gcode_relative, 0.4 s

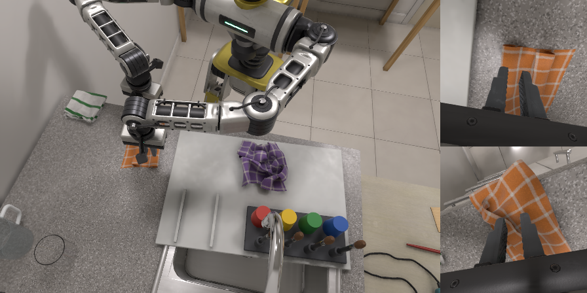R 377 -167 232, 0 -4 -100, -22 98 -4, 18. L 502 -57 239, 2 -3 -100, 42 -91 4, 16. Base. Camera 730 299 1011, -41 -22 -89, -52 85 3

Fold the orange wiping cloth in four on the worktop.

T1 G91 G1 X8.0 Y8.0 Z-26.3 A-1.3 B-0.7 C-3.3 S14.5
T2 G91 G1 X-2.7 Y-17.4 Z-33.0 A-0.9 B-0.6 C2.5 S16.1
